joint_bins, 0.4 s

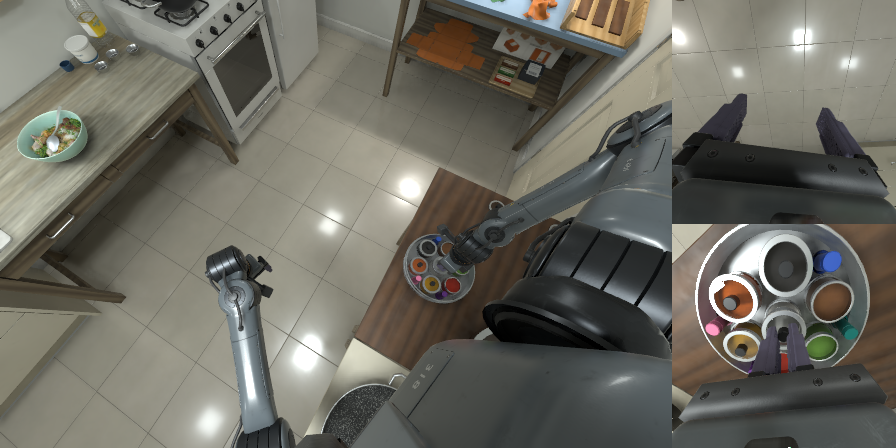R joints -28 82 -52 114 -11 -30 -84, 78 -427 73, 0 0 -100, -10 -100 0, 15. L joints 13 -6 -29 82 12 -96 18, 462 33 149, 0 0 -100, 0 100 0, 94. Torso joints 693. Base. Camera 199 -40 940, 25 -26 -93, -72 -69 0

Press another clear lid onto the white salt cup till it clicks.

129 125 128 125 127 129 127 23 128 128 128 128 128 128 128 255 128 128 128 128
